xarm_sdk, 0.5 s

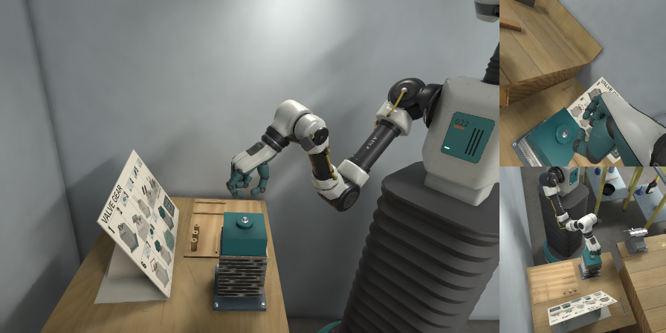R 511 -293 303, 5 -1 -100, 96 -27 5, 9, tips 17 30 106, 18 64 108, 7 43 74, -10 40 66, -21 40 59. Base. Camera 942 199 698, -60 -68 -43, -77 63 8
arm.set_servo_cartesian([511.4, -293.3, 302.7, 177.1, -0.4, 74.1])
arm.set_gripper_position(78)
arm.move_thumb(17.5, 29.8, 106.4)
arm.move_index(17.5, 64.2, 108.0)
arm.move_middle(6.7, 43.1, 73.7)
arm.move_ring(-9.6, 40.5, 66.0)
arm.move_little(-21.0, 39.6, 59.5)
base.move(0.0, 0.0, 0.0)

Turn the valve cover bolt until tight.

arm.set_servo_cartesian([511.6, -292.7, 327.9, 177.2, -0.3, 74.1])
arm.move_thumb(17.4, 29.8, 106.6)
arm.move_index(17.3, 64.5, 108.4)
arm.move_middle(6.6, 43.7, 73.1)
arm.move_little(-20.8, 39.6, 59.6)
